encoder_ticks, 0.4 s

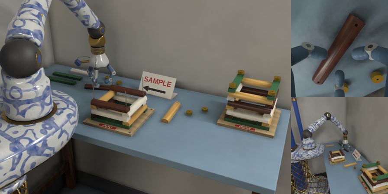R joints -37 53 -22 93 28 40 -28, 528 180 819, -1 0 -100, 88 48 -1, 43, tips 0 -30 133, 25 15 133, -25 14 133. Torso joints 563. Base. Camera -430 -826 1463, 70 55 -46, 61 -79 0
1631,2649,1796,3109,2369,2505,1726,43,0,-30,133,25,15,133,-25,14,133,563,0,0,2048

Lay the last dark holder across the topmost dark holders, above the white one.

1637,2679,1793,3103,2404,2483,1688,43,0,-29,132,26,15,133,-25,15,133,563,0,0,2048
